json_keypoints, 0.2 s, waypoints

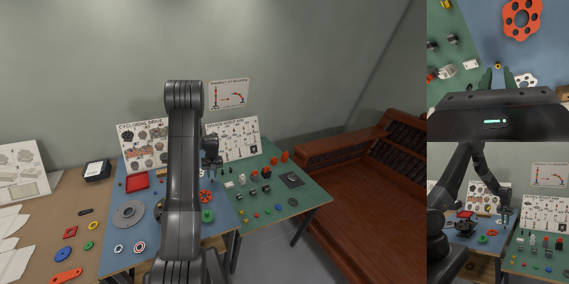R 518 -237 51, 0 0 -100, 17 98 0, 26. Base. Camera -85 -31 740, 76 -27 -58, -33 -94 0
{"arm": {"points": [518.1, -236.4, 171.2, 513.9, -259.1, 51.2, 521.8, -214.1, 51.1]}, "base": [0.0, 0.0, 0.000]}

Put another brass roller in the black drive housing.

{"arm": {"points": [517.8, -235.8, 172.3, 513.6, -258.6, 52.4, 521.5, -213.5, 52.2]}, "base": [0.1, -0.1, 0.000]}
